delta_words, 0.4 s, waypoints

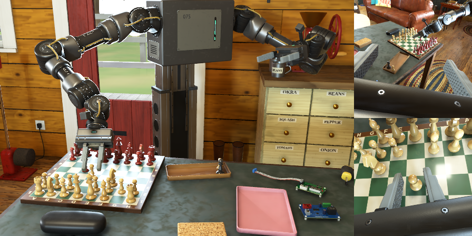R -259 483 998, 0 64 -76, -100 0 -1, 34. L 336 204 1289, -86 17 -48, -47 12 88, 110. Camera 534, 0 31 95, 100 0 0

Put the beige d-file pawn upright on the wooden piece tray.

R right 0 close 34 L right 0 tipaway 0
